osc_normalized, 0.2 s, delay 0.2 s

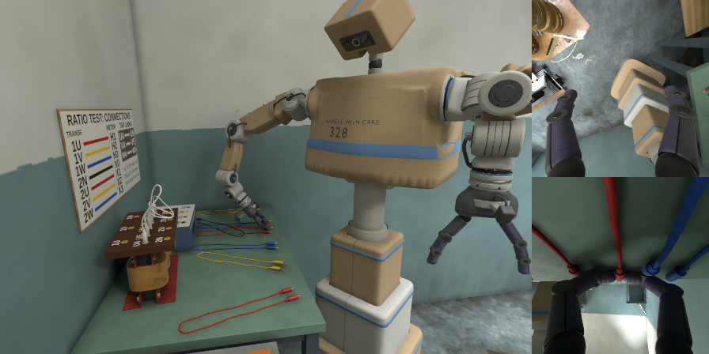R 12 -457 1, -42 48 -77, -75 -66 0, 7, tips 0 -13 129, 0 11 130. L 251 330 236, 0 0 -100, 47 -88 0, 126, tips 0 75 146, 0 -74 147. Base. Camera 880 400 531, -69 -69 -23, -70 71 -3

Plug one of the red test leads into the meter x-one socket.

[0.002, 0.000, 0.006, 0.000, 0.000, 0.000, 1.00, 0.000, 0.026, -0.020, 0.000, -0.031, -0.030, 0.000, 0.000, 0.000, 0.000, 0.000, 0.000, -1.00, 0.000, 0.000, 0.000, 0.000, 0.000, 0.000, 0.000, 0.000, 0.000]
